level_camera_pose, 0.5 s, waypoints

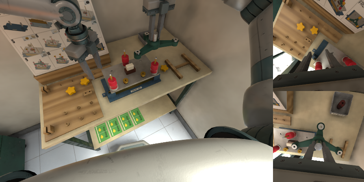R 92 347 543, 0 100 0, 90 0 44, 31. L -195 408 361, 0 100 0, 36 0 93, 61. Base. Camera 549, 0 85 52, 100 0 0
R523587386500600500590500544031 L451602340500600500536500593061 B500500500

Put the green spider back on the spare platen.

R501573360500600500590500544000 L410619332501600500495500600061
